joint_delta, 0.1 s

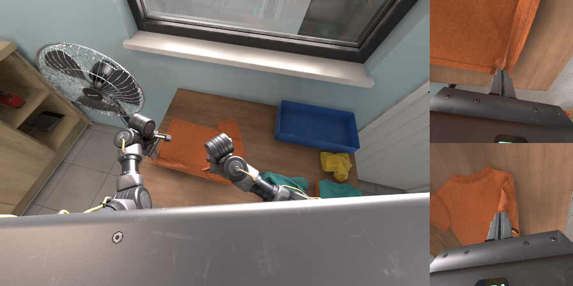R joints 12 3 -53 104 23 -109 138, 378 -36 106, 8 -3 -100, -95 29 -8, 2. L joints 17 -4 14 78 -44 -107 -76, 474 262 48, -15 4 -99, -94 29 16, 2. Torso joints 882. Base. Camera 115 -3 800, 48 -3 -88, -6 -100 0

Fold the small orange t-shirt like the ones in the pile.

R508482553460500510445498 L523506483460510495509503 B500500500
